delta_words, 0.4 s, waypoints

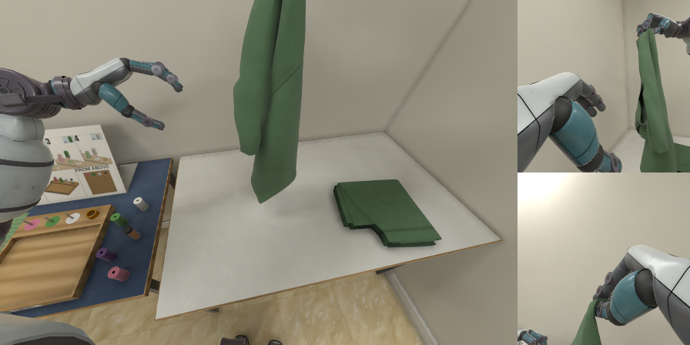R 69 -61 427, -79 57 23, -24 -63 74, 0, tips 21 45 154, 33 62 155, 5 60 153. L -232 215 409, 79 61 5, -43 61 -66, 86, tips 21 -5 153, 30 -111 154, 6 -111 155. Base. Camera 661, 0 76 65, 100 0 0

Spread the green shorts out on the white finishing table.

R left 3 up 2 away 2 tipaway 0 open 1t503530488i495480492m501495497 L left 3 down 1 near 5 tipnear 4 ccw 8 tipright 3t500500500i500500500m500499500 B500500500
